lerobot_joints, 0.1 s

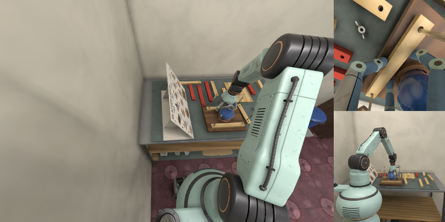R joints 22 45 95 2 38 156, 489 -207 56, -2 0 -100, -100 0 2, 57, tips 0 -13 146, 41 25 147, -41 25 147. Torso joints 319. Base. Camera 38 206 737, 54 -3 -84, -5 -100 0
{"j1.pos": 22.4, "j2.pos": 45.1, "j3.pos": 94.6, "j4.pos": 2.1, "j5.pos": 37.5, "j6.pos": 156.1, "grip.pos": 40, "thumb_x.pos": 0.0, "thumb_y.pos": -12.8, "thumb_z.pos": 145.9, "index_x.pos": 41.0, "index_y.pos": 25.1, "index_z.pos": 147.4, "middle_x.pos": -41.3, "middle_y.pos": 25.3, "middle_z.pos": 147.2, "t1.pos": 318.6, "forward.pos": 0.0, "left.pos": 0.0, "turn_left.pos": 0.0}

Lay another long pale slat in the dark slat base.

{"j1.pos": 22.4, "j2.pos": 45.0, "j3.pos": 94.7, "j4.pos": 2.0, "j5.pos": 37.5, "j6.pos": 156.2, "grip.pos": 30, "thumb_x.pos": 0.0, "thumb_y.pos": -7.1, "thumb_z.pos": 143.4, "index_x.pos": 41.3, "index_y.pos": 21.2, "index_z.pos": 147.3, "middle_x.pos": -41.8, "middle_y.pos": 21.4, "middle_z.pos": 147.1, "t1.pos": 318.6, "forward.pos": 0.0, "left.pos": 0.0, "turn_left.pos": 0.0}
